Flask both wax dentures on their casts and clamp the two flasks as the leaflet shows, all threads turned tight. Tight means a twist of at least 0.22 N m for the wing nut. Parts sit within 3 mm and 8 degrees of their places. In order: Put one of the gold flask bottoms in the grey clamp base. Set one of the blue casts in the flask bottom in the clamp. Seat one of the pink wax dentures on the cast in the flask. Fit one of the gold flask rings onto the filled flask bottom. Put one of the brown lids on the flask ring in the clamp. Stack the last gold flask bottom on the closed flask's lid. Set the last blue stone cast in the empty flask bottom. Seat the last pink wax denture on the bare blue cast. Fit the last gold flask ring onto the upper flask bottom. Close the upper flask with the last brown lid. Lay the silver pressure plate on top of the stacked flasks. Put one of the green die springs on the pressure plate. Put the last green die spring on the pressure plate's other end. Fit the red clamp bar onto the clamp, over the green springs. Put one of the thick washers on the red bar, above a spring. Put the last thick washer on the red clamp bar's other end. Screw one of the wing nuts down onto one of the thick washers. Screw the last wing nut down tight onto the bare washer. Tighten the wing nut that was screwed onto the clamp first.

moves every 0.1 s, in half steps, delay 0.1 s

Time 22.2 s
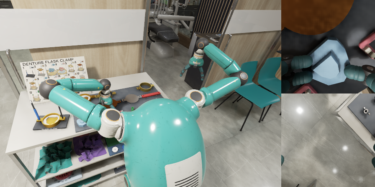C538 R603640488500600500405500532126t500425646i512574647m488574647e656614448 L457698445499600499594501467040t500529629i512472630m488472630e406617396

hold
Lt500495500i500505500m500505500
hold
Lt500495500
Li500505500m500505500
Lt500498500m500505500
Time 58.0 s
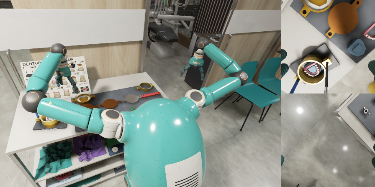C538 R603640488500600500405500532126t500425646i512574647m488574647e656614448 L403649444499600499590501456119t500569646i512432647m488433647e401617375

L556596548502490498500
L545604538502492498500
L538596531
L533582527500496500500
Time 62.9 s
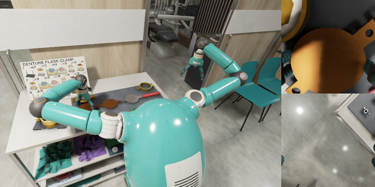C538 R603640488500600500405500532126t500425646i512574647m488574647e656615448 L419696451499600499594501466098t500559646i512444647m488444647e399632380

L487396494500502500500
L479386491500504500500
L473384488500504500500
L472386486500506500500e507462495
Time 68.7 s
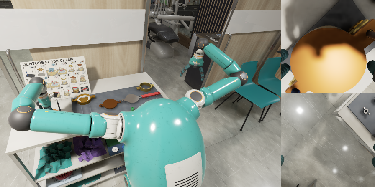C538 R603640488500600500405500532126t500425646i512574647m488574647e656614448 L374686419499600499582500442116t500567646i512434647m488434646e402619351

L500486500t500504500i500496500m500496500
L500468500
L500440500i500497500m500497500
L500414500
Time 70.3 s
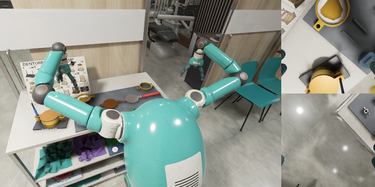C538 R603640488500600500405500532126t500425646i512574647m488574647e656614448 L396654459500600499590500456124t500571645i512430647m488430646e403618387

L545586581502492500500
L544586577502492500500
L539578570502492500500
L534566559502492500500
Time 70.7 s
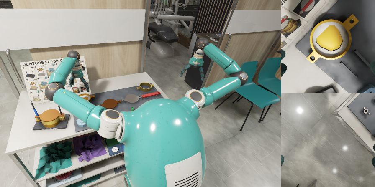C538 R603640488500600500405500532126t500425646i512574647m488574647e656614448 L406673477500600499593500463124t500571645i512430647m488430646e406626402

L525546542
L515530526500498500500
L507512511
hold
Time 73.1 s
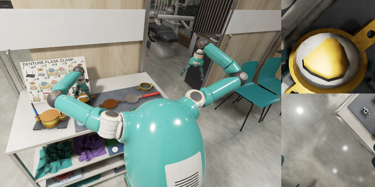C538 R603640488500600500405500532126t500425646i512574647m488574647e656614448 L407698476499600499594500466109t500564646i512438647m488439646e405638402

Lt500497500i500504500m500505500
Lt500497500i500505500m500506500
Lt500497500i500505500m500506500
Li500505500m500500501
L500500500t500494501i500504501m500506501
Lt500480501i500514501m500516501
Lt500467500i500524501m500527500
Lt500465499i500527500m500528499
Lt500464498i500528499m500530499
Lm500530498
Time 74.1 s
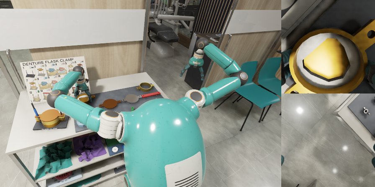C538 R603640488500600500405500532126t500425646i512574647m488574647e656614448 L407698477500600499594500466097t500559646i512445647m488444647e405638402

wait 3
L500490500
L498474498
L493446495
L486422488500504500500
L466408471500508500500
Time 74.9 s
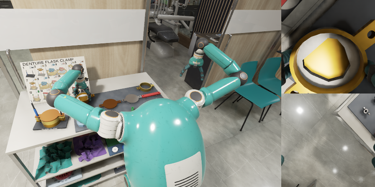C538 R603640488500600500405500532126t500425646i512574647m488574647e656615448 L406693476500600499594500466097t500559646i512445647m488445647e405635402

L446410454500510500500e488454456
L437414445500512500500
L437416443500514500500
L437416443500514500500
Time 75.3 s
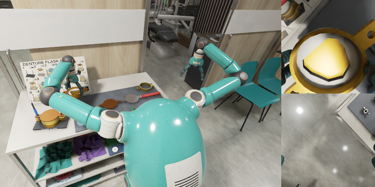C538 R603640488500600500405500532126t500425646i512574647m488574647e656614448 L396674467500600499591500459097t500559646i512445647m488445647e403626394

L435416445500512500500
L435418445500512500500
L437420445500512500500
L441438447500512502500
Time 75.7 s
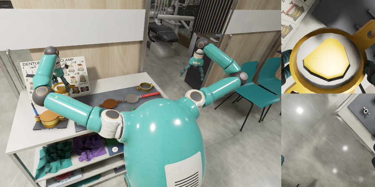C538 R603640488500600500405500532126t500425646i512574647m488574647e656614448 L381656455500600500586500450097t500559646i512445647m488445647e402620387

L448458454498510502500
L460478466498508500500
L477492479
L489496490500502502500
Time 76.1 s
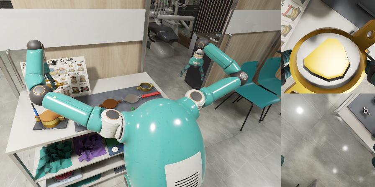C538 R603640488500600500405500532126t500425646i512574647m488574647e656614448 L370647444501600499582499443097t500559646i512445647m488445647e402617384

hold
L502496500
hold
L500496498
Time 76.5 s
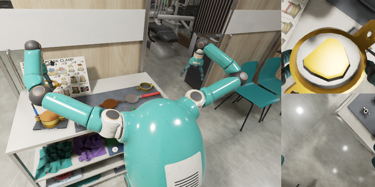C538 R603640488500600500405500532126t500425646i512574647m488574647e656614448 L369647443500600499581500442097t500559646i512445647m488445647e402617383

L504498488
L508498473
L511500451
L515502431
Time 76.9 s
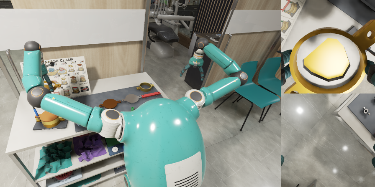C538 R603640488500600500405500532126t500425646i512574647m488574647e656614448 L369647441500600499582500442097t500559646i512445647m488445647e401617380

L517504420
L517504420500498498500
L514510439
L511516461
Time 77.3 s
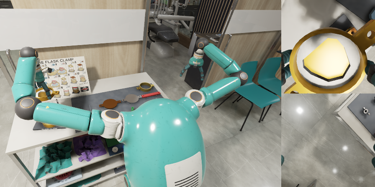C538 R603640488500600500405500532126t500425646i512574647m488574647e656614448 L373649424500600500582500443097t500559646i512445647m488445647e401616361

L505516480
L501510494
L500506500
L502506500
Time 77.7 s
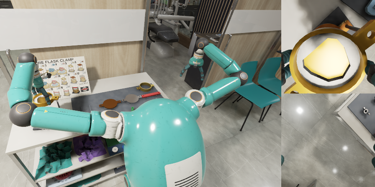C538 R603640488500600500405500532126t500425646i512574647m488574647e656614448 L374653419500600500582500443097t500559646i512445647m488445647e402615354

L502504500
L500502500
L500500500
hold
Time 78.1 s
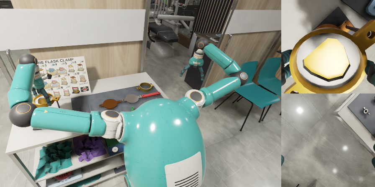C538 R603640488500600500405500532126t500425646i512574647m488574647e656614448 L374654419500600500582500443097t500559646i512445647m488445647e402616353

hold
hold
L500506500
L500520500
L502544498
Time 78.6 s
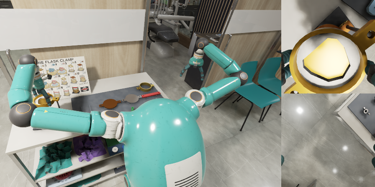C538 R603640488500600500405500532126t500425646i512574647m488574647e656614448 L374656419500600500582500443097t500559646i512445647m488445647e402616353

L502562498
L500574500
L500576500
L502562500
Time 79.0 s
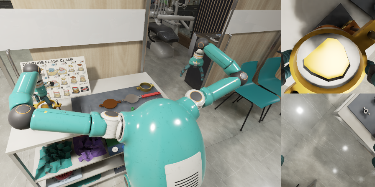C538 R603640488500600500405500532126t500425646i512574647m488574647e656614448 L374669419500600499582500443097t500559646i512445647m488445647e402617351

L502542500
L502526500
L502514498
L500504498
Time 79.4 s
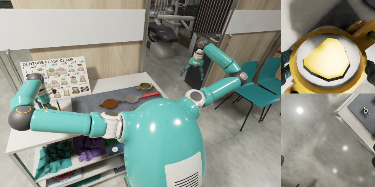C538 R603640488500600500405500532126t500425646i512574647m488574647e656614448 L374681419500600499582500443097t500559646i512445647m488445647e402618351

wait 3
L502504500t500469499i500522501m500523501
Lt500484502i500514502m500516502
Lt500500503i500499503m500500503
L500504500t500510502i500486501m500486501
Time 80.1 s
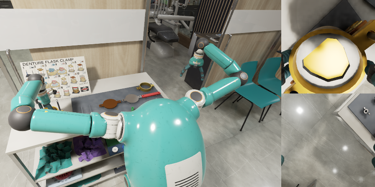C538 R603640488500600500405500532126t500425646i512574647m488574647e656614448 L374681419500600500582500443099t500559646i512444647m488443647e402618350

Lt500515499i500487500m500487500
Lt500511498i500489498m500490498
Lt500506498i500493498m500493498
Lt500504499
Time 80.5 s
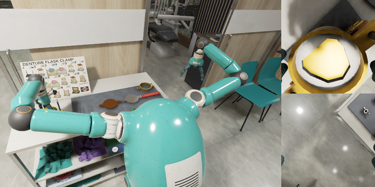C538 R603640488500600500405500532126t500425646i512574647m488574647e656614448 L374682419500600500582500443126t500573646i512430648m488430647e402618351

Lt500502499
L500494500t500490500i500508500m500509500
L500482500t500488500i500511500m500512500
L500460500t500489500i500511500m500511500
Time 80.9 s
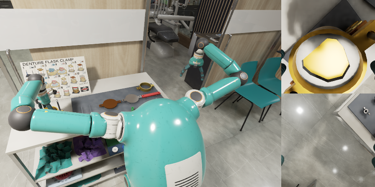C538 R603640488500600500405500532126t500425646i512574647m488574647e656614448 L374681419500600499582500443120t500569646i512432647m488432647e402618351

L500436500t500492499i500510499m500511499
L500412500t500494500i500510500m500511500
L500394500t500494500i500511500m500511500
L510392501500498500500t500494500i500511500m500512499
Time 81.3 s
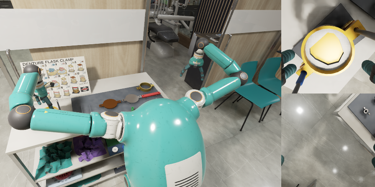C538 R603640488500600500405500532126t500425646i512574647m488574647e656614448 L374665419500600500582500443095t500558646i512445647m488446647e403616351

L532400502498496500500t500493500i500511498m500512495
L562426506498492500500t500492500i500511493m500512490
L594464509500486500500t500492500i500512487m500513486
L612490509500482500500t500491496i500511486m500511489
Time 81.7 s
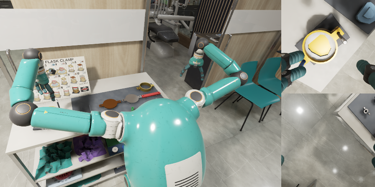C538 R603640488500600500405500532126t500425646i512574647m488574647e656614448 L384646420500600500585500447071t500550646i512460642m488463639e402615354

L618500508500482500500t500491493i500509491m500503494
L616510510498482500500t500491489i500503496m500502498
L613526511498482498500t500488487i500503499m500502499e501494508
L596554509500486498500t500491493m500501500
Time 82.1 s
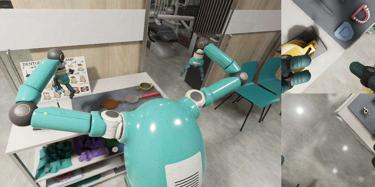C538 R603640488500600500405500532126t500425646i512574647m488574647e656614448 L409647422498600499591501459050t500537637i512470631m488470631e403614353

L568584505500490498500t500495502i500506499m500505499
L540608503501494496500t500506505i500501500m500501500
L518616502t500501498
L506610501t500498494i500498500
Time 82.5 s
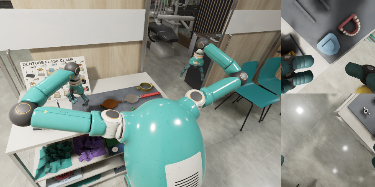C538 R603640488500600500405500532126t500425646i512574647m488574647e656614448 L422666424499600499594501465043t500534635i512474631m488473630e403614353

L502596500t500496495
L502574500t500499499i500501500m500502500
L502546498t500499500i500499500m500499500
L500524500m500499500
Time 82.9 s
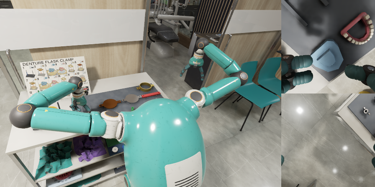C538 R603640488500600500405500532126t500425646i512574647m488574647e656614448 L423685424500600499594500465041t500531630i512473631m488473630e402617353

L500510500i500499500
hold
hold
L499508494
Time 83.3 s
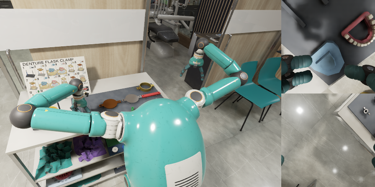C538 R603640488500600500405500532126t500425646i512574647m488574647e656614448 L423687424500600500594500465041t500530630i512472631m488472631e402618353

L496520487500498500500
L492538483
L492548483
L495540489
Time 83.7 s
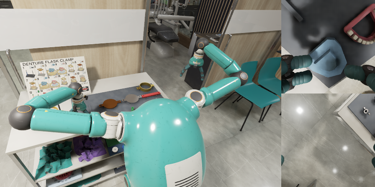C538 R603640488500600500405500532126t500425646i512574647m488574647e656614448 L421693421499600500594500465041t500530630i512472631m488472631e402618351

L499526496
L500512500
L500504500
hold
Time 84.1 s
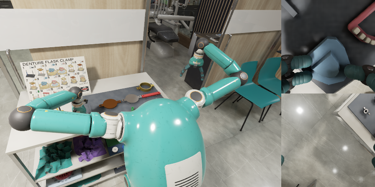C538 R603640488500600500405500532126t500425646i512574647m488574647e656614448 L421698420499600500594500465041t500530630i512472631m488472631e402619351

hold
Lt500494499i500505500m500505500
hold
Lt500495500i500505500m500505500
Li500505500m500505500
Li500505500m500505500
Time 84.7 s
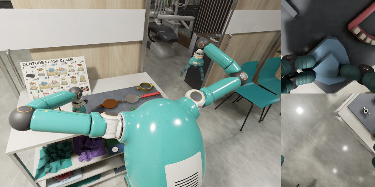C538 R603640488500600500405500532126t500425646i512574647m488574647e656614448 L421698420499600500594500465030t500524629i512477631m488477630e402619351

Lt500498500i500505500m500505500
Lt500497500i500505500m500505500
Lt500500499i500501499m500501499
Lt500497498i500502498m500502498
Lt500495496i500504497m500504497
Lt500495497i500505498
Lt500494498i500506498m500506498
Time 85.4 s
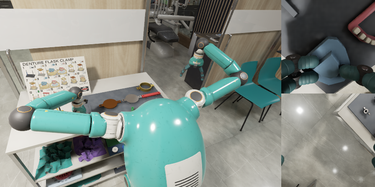C538 R603640488500600500405500532126t500425646i512574647m488574647e656614448 L421698420499600500594500465026t500523629i512480630m488480630e402619351

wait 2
L500488500
L500470500
L500442500
L500416500
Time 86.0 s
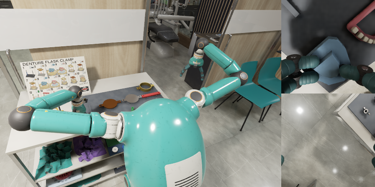C538 R603640488500600500405500532126t500425646i512574647m488574647e656614448 L421695420499600500594500465025t500523630i512481631m488481631e402618351

L500396500
L500384500
L498378500
L496378501
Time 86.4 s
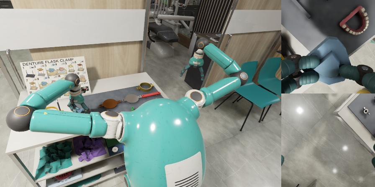C538 R603640488500600500405500532126t500425646i512574647m488574647e656614448 L421673420499600500594501466025t500523630i512481631m488481631e404614347

L484384502498502500500
L462398501498506500500
L425438500500512500500
L393476498500518500500
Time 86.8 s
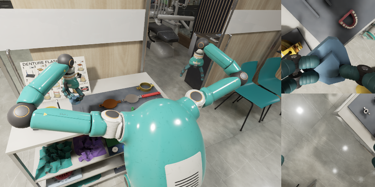C538 R603640488500600500405500532126t500425646i512574647m488574647e656614448 L417648420500600500593500464025t500523630i512481631m488481631e403613351

L377496495500520502500
L375502497500520502500
L377508499500520502500
L383522498500518502500
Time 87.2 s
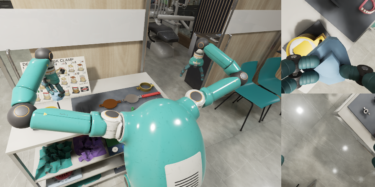C538 R603640488500600500405500532126t500425646i512574647m488574647e656614448 L392645419501600500587499451025t500523630i512481631m488481631e403614351

L417562499500512502500
L458598500499506504500
L484604500
L496592499
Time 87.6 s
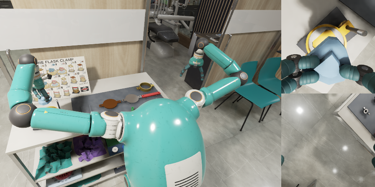C538 R603640488500600500405500532126t500425646i512574647m488574647e656614448 L374657419501600499582499443025t500523630i512481631m488481631e402616352

L502566500
L502540500
L500516500
hold
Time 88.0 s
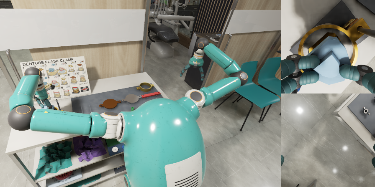C538 R603640488500600500405500532126t500425646i512574647m488574647e656614448 L374672418499600499582500442025t500523630i512481631m488481631e403617350

hold
L500512500498500498500
L500526502
L500530502498500500500
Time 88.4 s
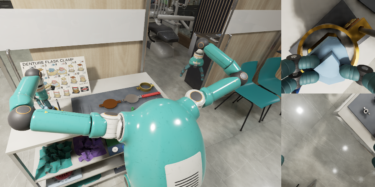C538 R603640488500600500405500532126t500425646i512574647m488574647e656614448 L373674418500600499582500442025t500523630i512481631m488481631e402617350

L500526502498498500500
L500520500
L500516500500500500500
L500508500
